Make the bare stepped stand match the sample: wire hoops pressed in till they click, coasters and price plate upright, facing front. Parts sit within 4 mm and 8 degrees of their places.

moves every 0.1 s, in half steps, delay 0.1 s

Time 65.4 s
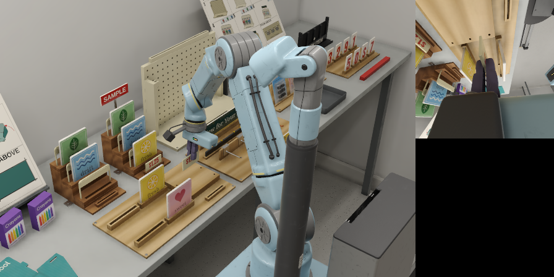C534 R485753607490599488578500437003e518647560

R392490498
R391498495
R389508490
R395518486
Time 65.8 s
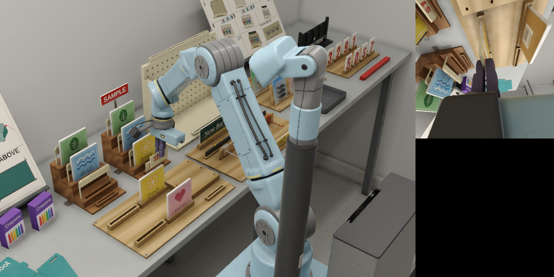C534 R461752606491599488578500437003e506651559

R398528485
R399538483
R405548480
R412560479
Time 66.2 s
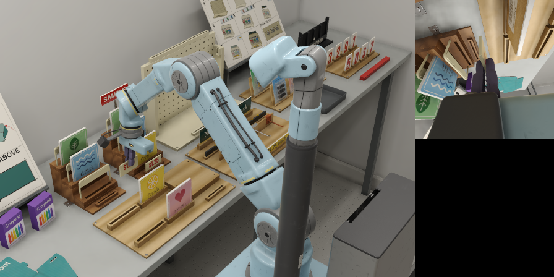C534 R438758602491599488578500437003e492660560

R426570483e448562515
R444574488
R467562495
R486542497
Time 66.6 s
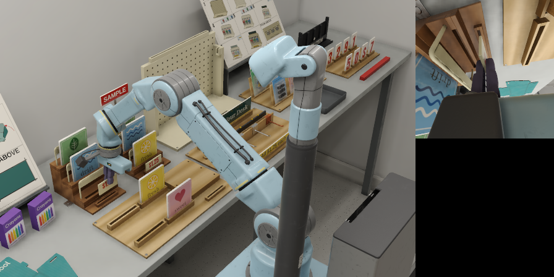C534 R425771599490599488578500437003e480674562

R498522499
hold
hold
R500500500
hold
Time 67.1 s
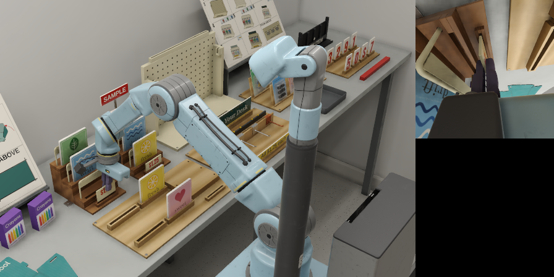C534 R423777598490599488578500437003e478677563

R500504500
R500508500
R500510500
R500510500
R500510500
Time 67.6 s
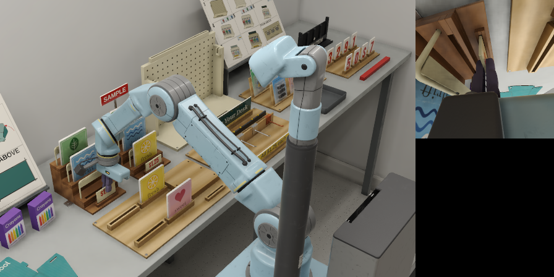C534 R423779598490599488578500437003e478678563

R500510500
R500510500
R500508500
R500506500
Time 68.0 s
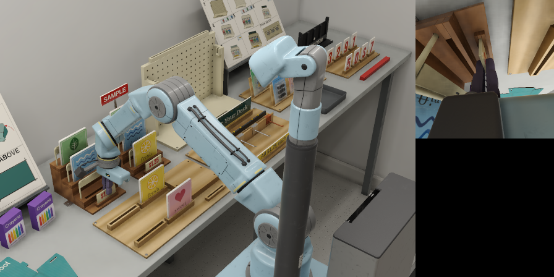C534 R423781598490599488578500437003e477680564

hold
hold
R500502500498502499510
R500502500498502499506
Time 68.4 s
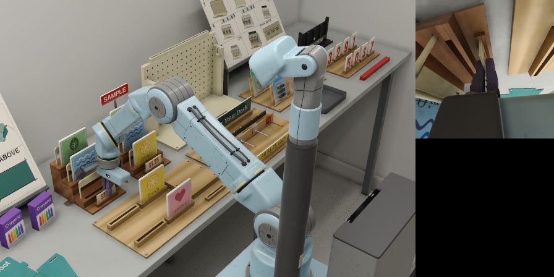C534 R423781598490599488578500437003e477680564

R500502500500500500500
hold
R499490502
R499474506
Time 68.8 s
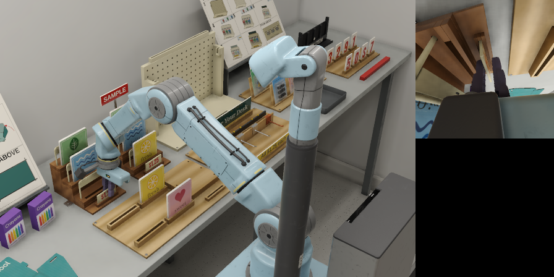C534 R423782598490599488578500437012e477680564

R500464509
R503462508
R511460505501500498500
R523450503504500496500
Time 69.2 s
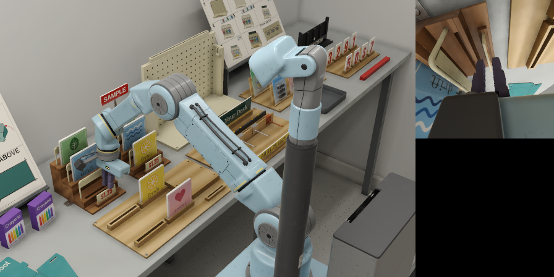C534 R423774600490599488578500437012e478677563

R541442503507500495518
R559436502508500493500
R574438503508500493500
R582446505508500493500
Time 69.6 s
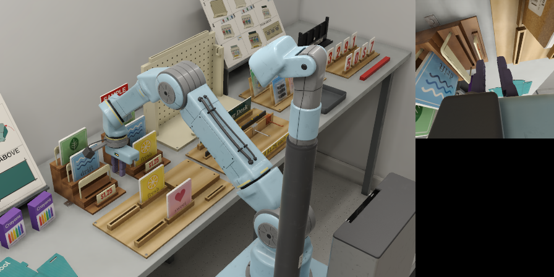C534 R431763600494600492578500437020e484666558

R584462506508500493500
R581478504508500493500
R562498502
R538516501
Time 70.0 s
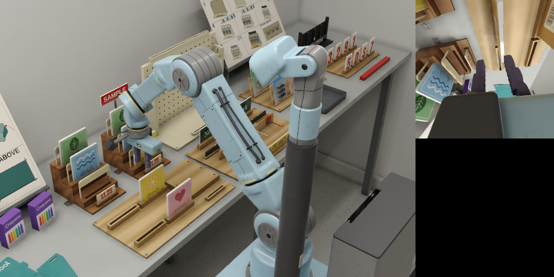C534 R451754601499600499578500437030e493655553

R517520502
R504510500501500498500
hold
R500500500
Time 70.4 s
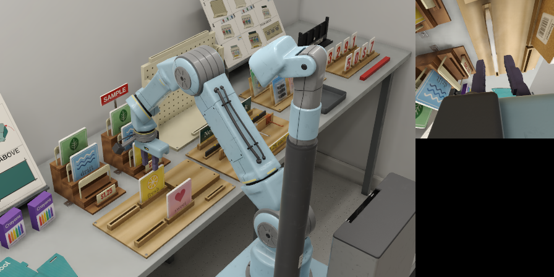C534 R454757601500600500578500437030e495654553

hold
hold
R504514496
R508526493
R508532493
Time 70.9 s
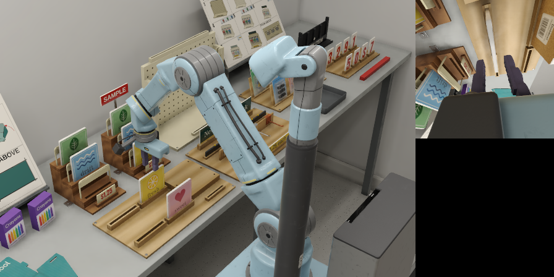C534 R455758601500600500578500437030e494654554

R507532495
R507528495
R505520494
R504510497
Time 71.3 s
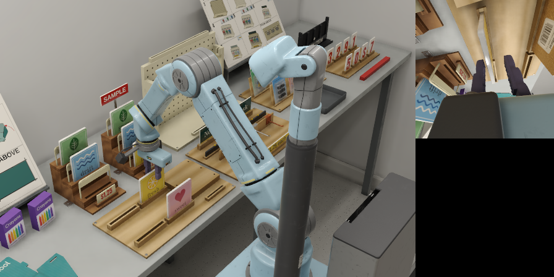C534 R456765600500600500578500437030e493656555

R501504498
hold
R500500500500500500470
hold
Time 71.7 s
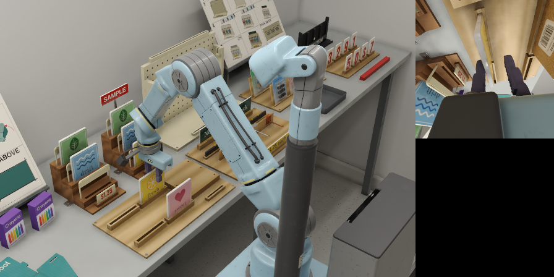C534 R457766599500600500578500437030e493657555

hold
hold
hold
hold
